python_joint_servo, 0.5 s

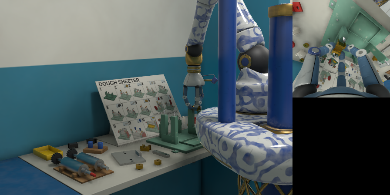R joints -28 22 -14 126 10 32 -115, 408 97 143, 0 0 -100, -52 85 0, 20, tips 0 -26 150, 11 8 149, -11 8 150. Torso joints 590. Base. Camera -976 555 407, 97 -17 -15, -18 -98 -3
arm.servo_j([-0.483, 0.389, -0.239, 2.203, 0.170, 0.564, -2.005])
arm.gripper.move(0.020)
arm.move_thumb(0.000, -0.026, 0.150)
arm.move_index(0.011, 0.008, 0.149)
arm.move_middle(-0.011, 0.008, 0.150)
torso.move(0.590)
base.move(0.000, 0.000, 0.000)

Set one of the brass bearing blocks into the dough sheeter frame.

arm.servo_j([-0.491, 0.405, -0.249, 2.205, 0.187, 0.548, -2.020])
arm.gripper.move(0.004)
arm.move_thumb(0.000, -0.014, 0.146)
arm.move_index(0.008, 0.000, 0.147)
arm.move_middle(-0.008, -0.001, 0.146)
